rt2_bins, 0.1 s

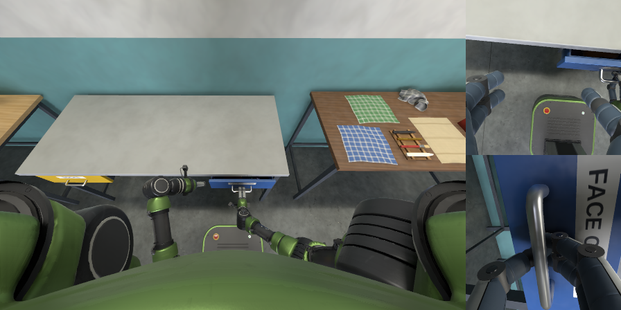R 411 -56 685, 98 0 -20, 20 0 98, 0, tips 0 1 141, 12 -2 143, -12 -2 143. L 361 198 918, 40 0 -91, -1 -100 0, 89, tips 0 54 145, 12 -53 147, -12 -53 147. Base. Head 0 60. Camera 96 0 1657, 50 0 -87, 0 -100 0

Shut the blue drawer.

0 131 128 128 129 125 128 255 128 123 132 128 132 130 128 132 130 128 128 128 128 128 128 74 128 128 128 128 128 128 128 128 128 128 128 128 128 128
